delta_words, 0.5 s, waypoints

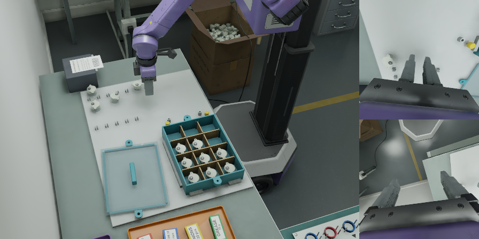R 32 762 1395, 0 100 0, 20 0 -98, 94. L -97 956 1036, 0 100 0, 16 0 -99, 22. Base. Camera 1036, 1 73 68, 100 -1 0

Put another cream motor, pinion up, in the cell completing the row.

R right 0 tipaway 0 L left 49 down 14 away 68 cw 4 B500500500
